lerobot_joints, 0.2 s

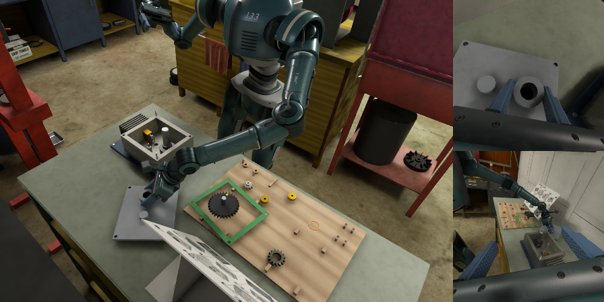R joints -1 43 34 135 -59 82 -57, 307 -213 346, 26 93 -26, 90 -14 41, 110. L joints 69 37 -89 65 -88 33 -19, 652 187 41, 49 -42 -76, -65 -76 0, 47. Torso joints 475. Base. Camera 869 782 800, -49 -54 -69, -76 65 3
{"right_j1.pos": -1.0, "right_j2.pos": 43.2, "right_j3.pos": 34.4, "right_j4.pos": 135.1, "right_j5.pos": -59.2, "right_j6.pos": 82.2, "right_j7.pos": -56.8, "right_grip.pos": 100, "left_j1.pos": 68.5, "left_j2.pos": 36.6, "left_j3.pos": -88.7, "left_j4.pos": 64.8, "left_j5.pos": -88.4, "left_j6.pos": 33.3, "left_j7.pos": -18.7, "left_grip.pos": 43, "t1.pos": 474.5, "forward.pos": 0.0, "left.pos": 0.0, "turn_left.pos": 0.0}

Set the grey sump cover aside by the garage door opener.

{"right_j1.pos": -1.1, "right_j2.pos": 43.1, "right_j3.pos": 34.5, "right_j4.pos": 135.2, "right_j5.pos": -59.1, "right_j6.pos": 82.2, "right_j7.pos": -56.8, "right_grip.pos": 100, "left_j1.pos": 68.4, "left_j2.pos": 36.5, "left_j3.pos": -88.8, "left_j4.pos": 64.8, "left_j5.pos": -88.7, "left_j6.pos": 32.9, "left_j7.pos": -18.5, "left_grip.pos": 35, "t1.pos": 474.6, "forward.pos": 0.0, "left.pos": 0.0, "turn_left.pos": 0.0}
